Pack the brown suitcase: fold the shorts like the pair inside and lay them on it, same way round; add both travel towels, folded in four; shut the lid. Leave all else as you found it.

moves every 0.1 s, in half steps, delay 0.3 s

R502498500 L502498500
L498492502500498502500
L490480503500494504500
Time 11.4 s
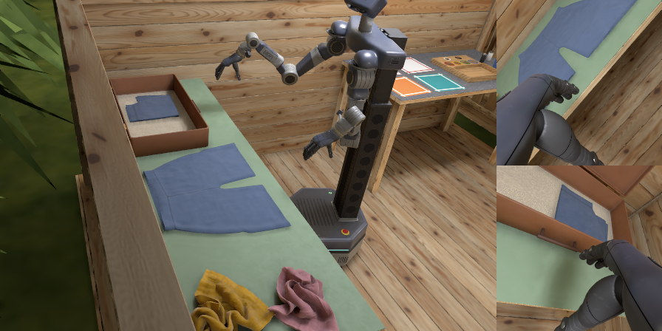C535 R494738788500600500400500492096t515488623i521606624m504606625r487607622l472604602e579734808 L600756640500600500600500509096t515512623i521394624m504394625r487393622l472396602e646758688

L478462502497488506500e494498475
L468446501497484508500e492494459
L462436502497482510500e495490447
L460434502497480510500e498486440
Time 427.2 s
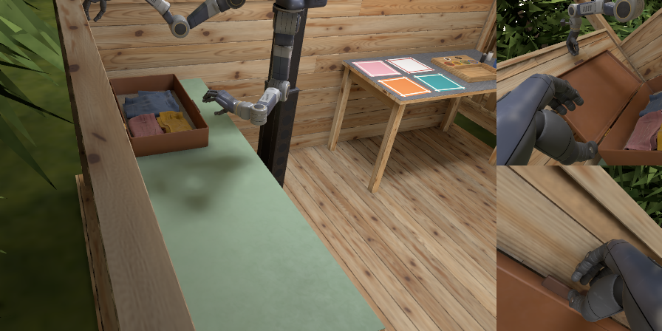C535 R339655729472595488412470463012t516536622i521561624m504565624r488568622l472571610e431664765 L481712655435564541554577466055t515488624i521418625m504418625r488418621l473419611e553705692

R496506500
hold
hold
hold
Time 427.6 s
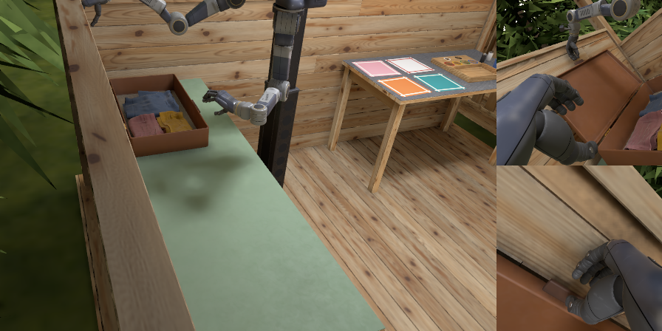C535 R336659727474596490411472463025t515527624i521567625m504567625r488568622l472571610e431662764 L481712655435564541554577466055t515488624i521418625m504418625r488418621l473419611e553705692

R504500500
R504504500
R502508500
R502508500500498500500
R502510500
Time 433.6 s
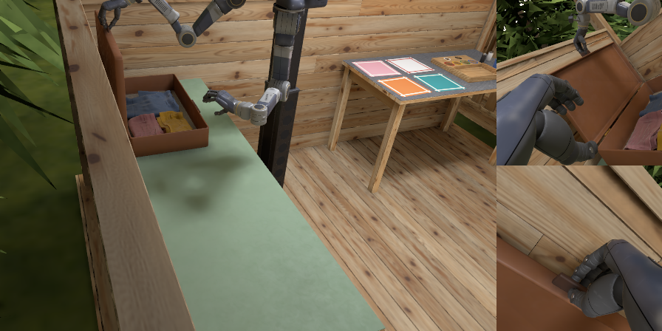C535 R356663735474596490412472463004t516538623i521556625m504557625r488559621l473554609e440678768 L481712655435564541554577466055t515488624i521418625m504418625r488418621l473419611e553705692

hold
R500504502498500498500
hold
R502504504
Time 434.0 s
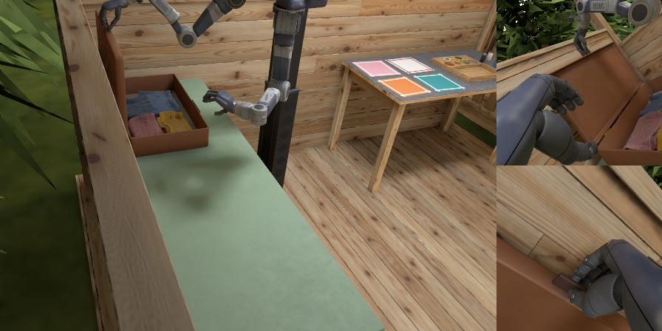C535 R356663735473596489412471463004t516538623i521556625m504557625r488558621l473554609e441679768 L481712655435564541554577466055t515488624i521418625m504418625r488418621l473419611e553705692

R507506507
R517508510
R529510515t501515494l499499500
R538512520496500496500
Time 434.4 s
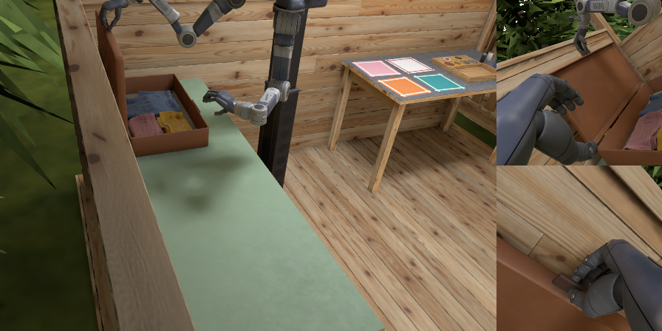C535 R356663735473596490412471462004t516538623i521556625m504557625r488558621l473554609e441679768 L481712655435564541554577466055t515488624i521418625m504418625r488418621l473419611e553705692

R542514522
R540516522
R538516520496500498500
R538518520
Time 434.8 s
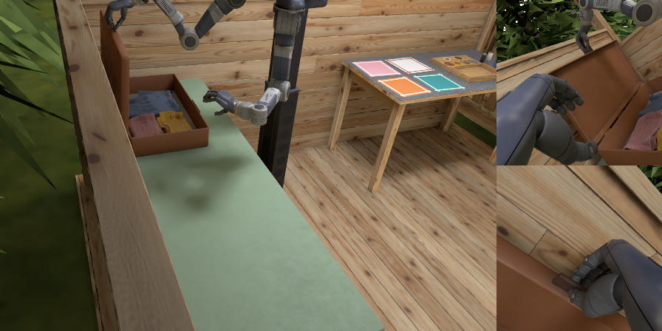C535 R363663738473596489412471462004t516538623i521556625m504557625r488558621l473553609e443682769 L481712655435564541554577466055t515488624i521418625m504418625r488418621l473419611e553705692

R540518522496500498500
R540520522496500500500
R540520522494500501500
R540522522494500501500
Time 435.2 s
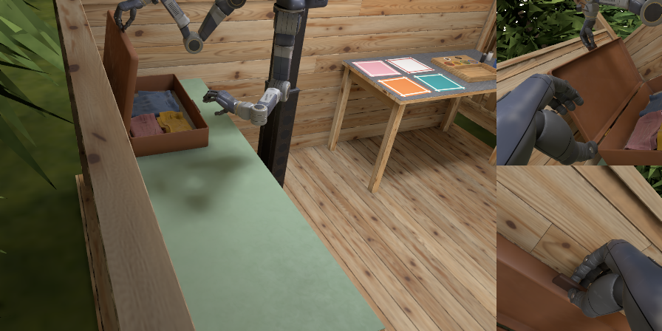C535 R372664742472595489412470463003t516538623i521556625m504557625r488558621l473552609e448687771 L481712655435564541554577466055t515488624i521418625m504418625r488418621l473419611e553705692

R538522522494500501500
R536524520494500503500
R536524520494500503500
R536526520494500503500
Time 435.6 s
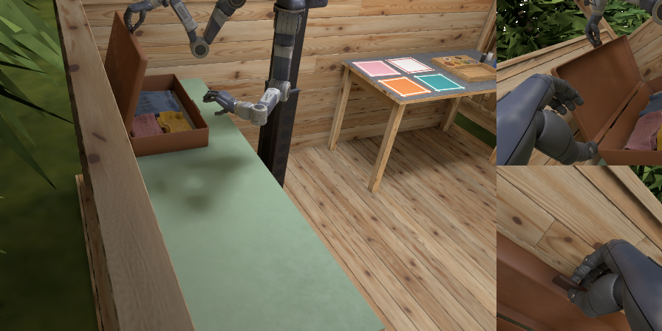C535 R381666746468594487414465463003t516538623i521556625m504556625r488558621l473552609e456693773 L481712655435564541554577466055t515488624i521418625m504418625r488418621l473419611e553705692

R536526520494500503500
R536528522494500503500t501517494m501497499r500499500l499502501
R534528519494500503500
R532528519494500501500
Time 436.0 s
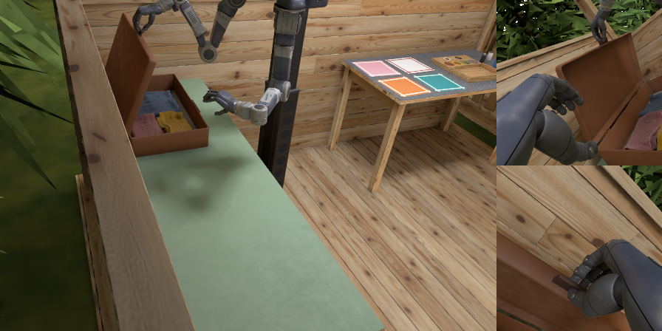C535 R391670750462591485416459465003t516538624i521556625m504556625r488558621l473551608e469700777 L481712655435564541554577466055t515488624i521418625m504418625r488418621l473419611e553705692

R525524516494498501500
R515520512
R505516507
R498512504496500498500
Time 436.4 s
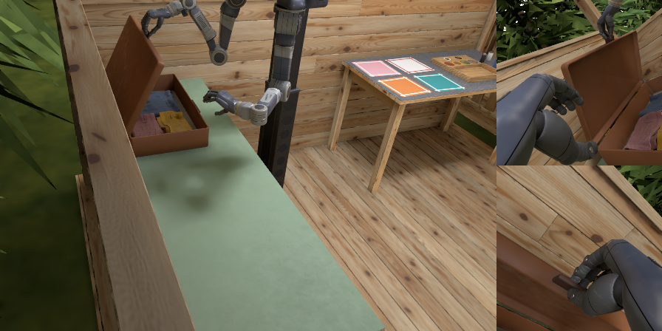C535 R398673753458589483418455466003t516538624i521556625m505556625r488557621l473551608e479703780 L481712655435564541554577466055t515488624i521418625m504418625r488418621l473419611e553705692

hold
hold
Rt501517493r500499500l498503501
hold
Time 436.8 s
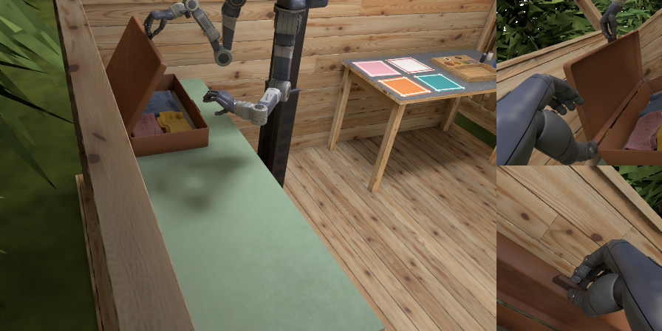C535 R400674754457588482418453466003t516538624i521556625m505556625r488557621l473551608e485704781 L481711655435564541554577466055t515488624i521418625m504418625r488418621l473419611e553705692

hold
R499512506498498498500
R505516509496498500500
R515522512496498502500
R521526516496500502500
R523528516494500501500
R523528516494498503500
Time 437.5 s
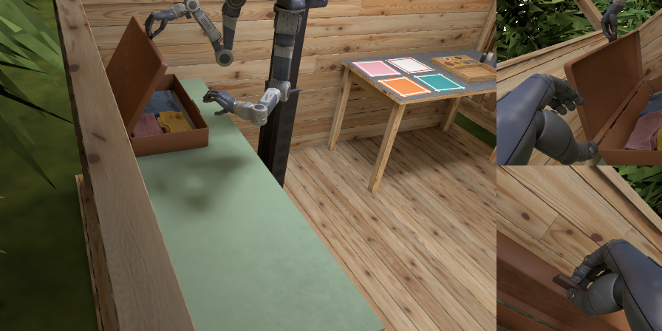C535 R401675754456588482419452466003t516538624i521556625m505556625r488557621l473551608e488705782 L481712655435564541554577466055t515488624i521418625m504418625r488418621l473419611e553705692

R523530516496498504500
R521530516496498502500m500497500r500498499l497504502
R521530516496498502500
R519530516496500504500
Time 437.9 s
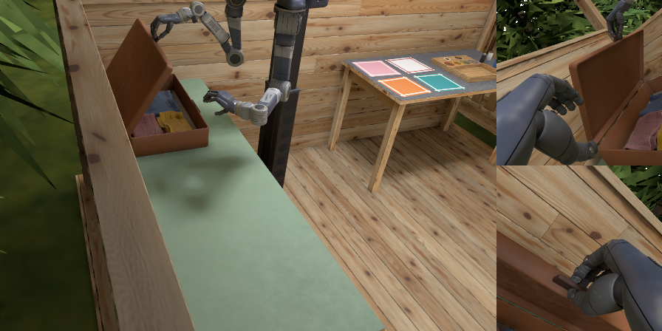C535 R407678757452586480421448467003t516538624i521556625m505556625r488557621l473551608e502705786 L481711655435564541554577466055t515488624i521418625m504418625r488418621l473419611e553705692

R513526513496500502500
R507520511496500500500
R499514508
hold
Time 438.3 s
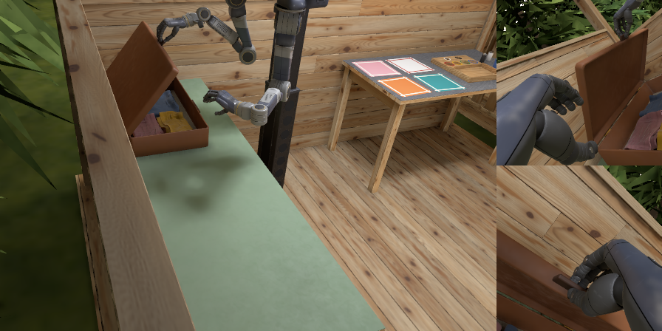C535 R413683759449583479423445467003t516538624i521556625m505556626r488556621l474551608e519701789 L481711655435564541554577466055t515488624i521418625m504418625r488418621l473419611e553705692

R492510503498498498500t501518492m500496498r500499500l496505502
hold
hold
hold
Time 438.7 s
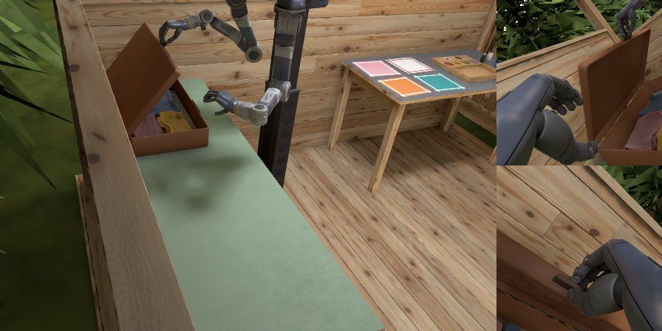C535 R415684760448582478424443468003t516538624i521556625m505556626r488556621l474551608e524699790 L481711655435564541554577466055t515488624i521418625m504418625r488418621l473419611e553705692

R490508501 B499500500
R488508499 B498500499
R486510499 B496500499
R484510496 B495500499
R482510494 B494500499
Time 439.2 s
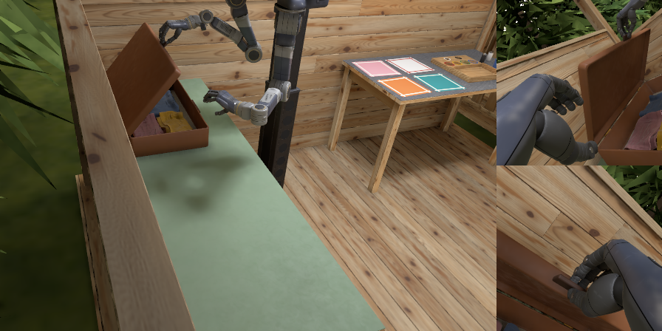C535 R415684760448582479424443468003t516538624i521556625m504556626r488556621l474551608e524699790 L482712655435564541554577466055t515488624i521418625m504418625r488418621l473419611e553705692

R479510492r500498499l495505502 B493500498
R477508492496496498500 B492500498
R475510490 B491500497
R473510487 B489500497
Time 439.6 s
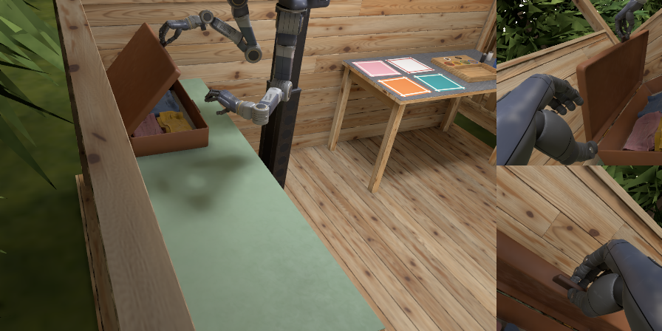C535 R415684760447582479424443468003t516538624i521556625m504556626r488556621l474551608e524700791 L483711657435564542554577465055t515488624i521418625m504418625r488418621l473419611e554705693

R473510487498498496500 B488501497
R471510487 B488501497
R469508485498496498500 B488500497
R468508483l494506502 B487500496
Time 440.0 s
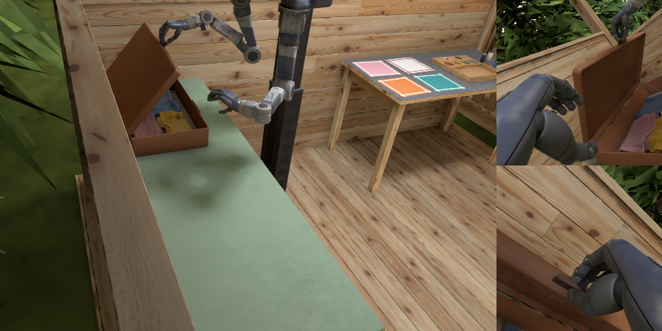C535 R415684760447582478424443468003t516537624i521556625m504556625r488556621l474551608e522702793 L486712659436564542554577465055t515488624i521418625m504418625r488418621l473419611e557705695

R468508483 B485500496
R466508481 B485500496
R466508483496496498500 B485500496
R466508483 B484501496
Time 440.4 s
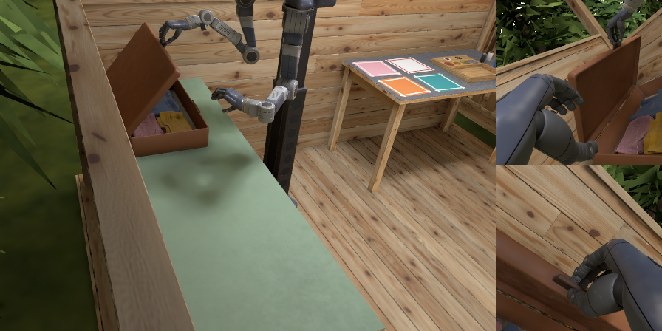C535 R415684760448582478424443468003t516538624i521556625m504556625r488556621l474551608e521704795 L490711663436564543553577464055t515488624i521418625m504418625r488418621l473419611e562705698

R464508480 B483501496
R464508480498498498500 B484500496
R464508478498496498500 B484500495
R464508480 B483500495
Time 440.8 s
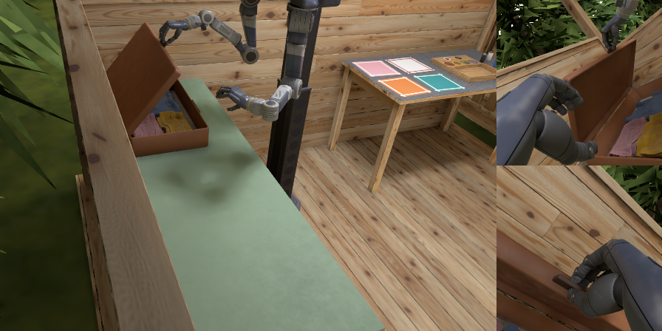C535 R415685760448582478424443468003t516538624i521556625m504556625r488556621l473551608e520705797 L495712667437564544553577464055t515488624i521418625m504418625r488418621l473419611e567705701

R464508480 B483500496
R464506482498498498500 B484500496
R464506482498496498500 B484501496
R464506482 B484501496
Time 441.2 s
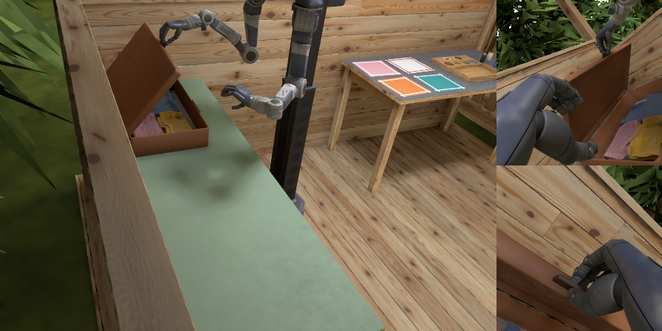C535 R415685760448582478424443468003t516538623i521556625m504556625r488556621l473551608e519705800 L500712672437564544552577463055t515488624i521418625m504418625r488418621l473419611e572705705

R466506483 B484500496
R468506483498496498500 B485500496
R469506485 B485500496
R469506485 B486500496
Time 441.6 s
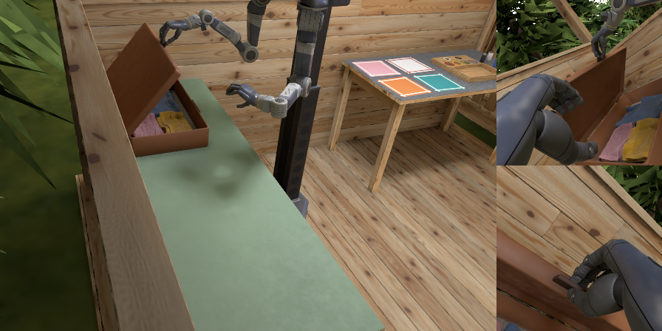C535 R415685760448582478424443468003t516538623i521556625m504556626r488556621l473551608e519704802 L506712676438564545552577462055t515488624i521418625m504418625r488418621l473419611e579705709

R471506487 B487500496
R471506489496498498500l493506502 B488501497
R471504489 B488501497
R475506492498498498500 B489500497
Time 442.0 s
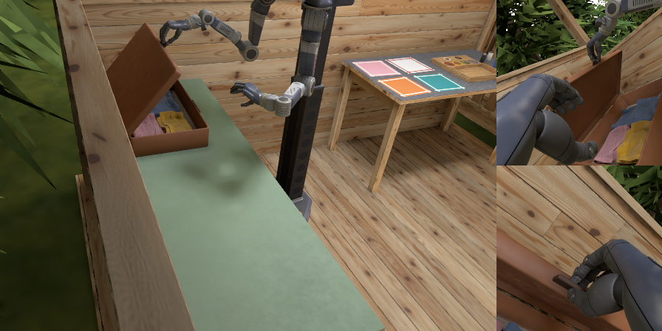C535 R415685760448583478424444468003t516538623i521556625m504556626r488556621l473551608e519704804 L510712680439564546552577462055t515488624i521418625m504418625r488418621l473419611e583705711

R477506492 B490500497
R478502494t500518493i499493498l503498500 B491500498
R482502496 B492500498
R484502496500498500500 B494500498
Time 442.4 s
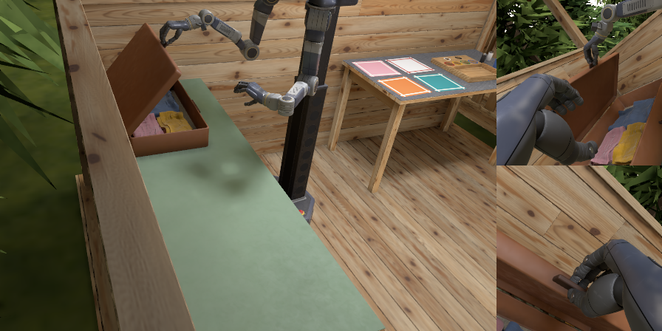C535 R416685760448583478424444468003t516538623i521556625m504556625r488556621l468556610e520703805 L513712682439564547551577461055t515488624i521418625m504418625r488418621l473419611e587705713

R486502499 B495500498
R486502501 B496500499
R488502503 B497500500
B498500500
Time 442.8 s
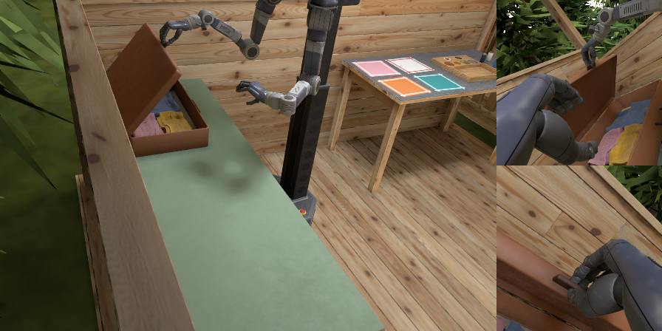C535 R416685760449583477424444467003t516537624i521556625m504556625r488556621l472553609e520702806 L515711685439564547551577461055t515488624i521418625m504418625r488418621l473419611e590705715

hold
hold
R502500504500500500500
R505504507500500502500
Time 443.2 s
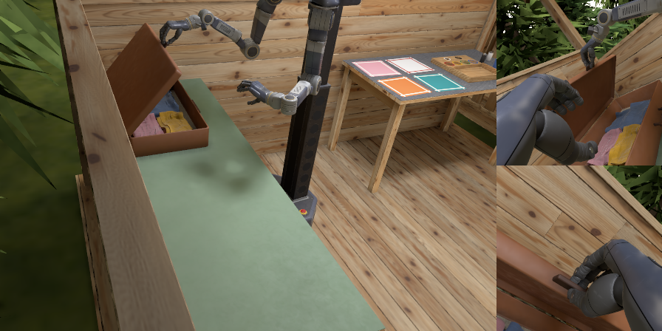C535 R416685760449583477424444468003t516537624i521556625m504556625r488556621l472553609e520701806 L516712685439564547551577461055t515488624i521418625m504418625r488418621l473419611e591705715

R511510509498500504500
R523518514497502508500
R528524517497502510500
R530526517495502512500
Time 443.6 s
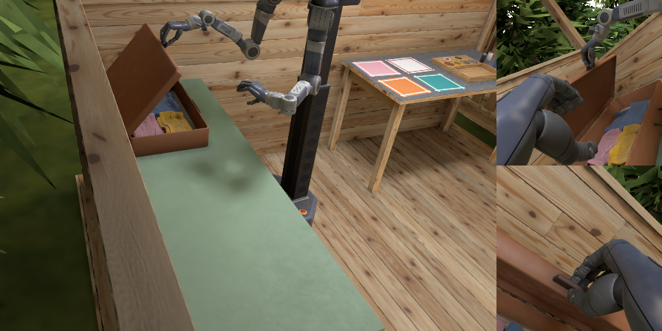C535 R416686761448582477425443467003t516537624i521556625m504556625r488556621l473553609e521702807 L516712685439564547551577461055t515488624i521418625m504418625r488418621l473419611e591705716

R530526519495502512500
R528528517495502510500
R528528517497500508500
R528528517497500508500
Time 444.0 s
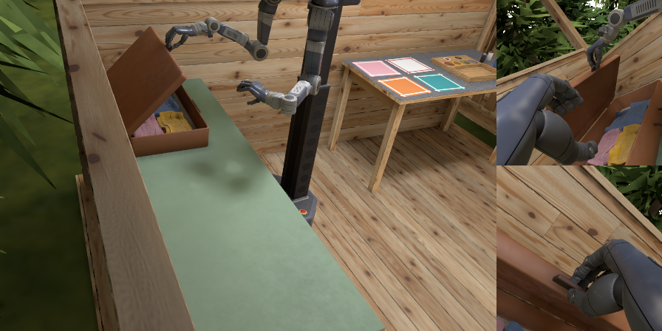C535 R423692763441577475429436470004t516537624i521556625m504556625r488556621l473553609e536705811 L516712685439564547551577461055t515488624i521418625m504418625r488418621l473419611e591705716

R527528517495500510500
R525528516495500510500
R525530514497502508500
R525532514497502508500
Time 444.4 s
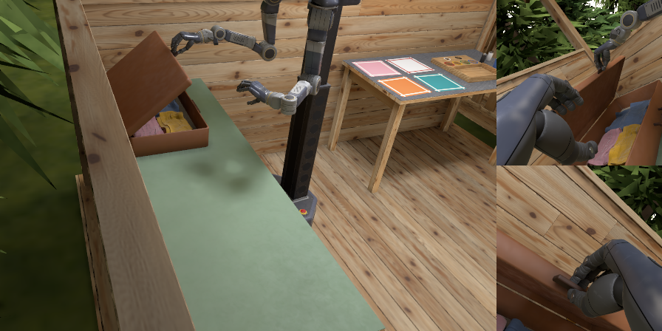C535 R428698766437573473433432472004t516537624i521556625m504556625r488556621l473553609e544705814 L516712685439564547551577461055t515488624i521418625m504418625r488418621l473419611e591705716

R525532514495500510500
R525532514495500510500
R523532514497500508500
R521532514497500506500
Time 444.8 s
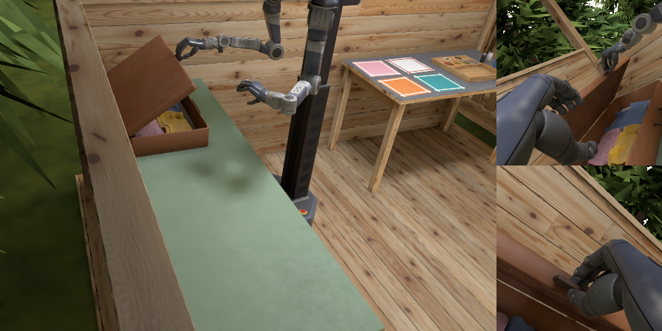C535 R433706768433568472437427474004t516537624i521556625m504556625r488556621l473553609e554704817 L516712685439564547551577461055t515488624i521418625m504418625r488418621l473419611e591705716

R519530514497500506500
R517524512497502506500
R513518511497502506500t499519492m499497499r501500500
R507510509
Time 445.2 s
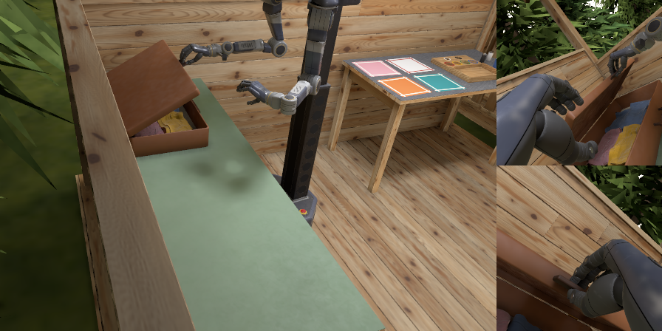C535 R438713770429564470441423475004t516537624i521556625m504556625r488556621l473553609e559702825 L516712685439564547551577461055t515488624i521418625m504418625r488418621l473419611e591705716

hold
hold
R505506509
R509512511498500502500
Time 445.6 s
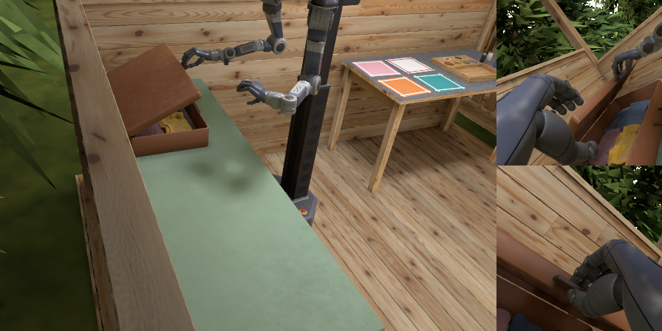C535 R440717770427561469444421476004t516537624i521556625m503556626r488556621l473553609e558701833 L516712685439564547551577461055t515488624i521418625m504418625r488418621l473419611e591705716

R513520513497500506500
R515526513497500506500
R517532516497502506500
R517532516497502506500
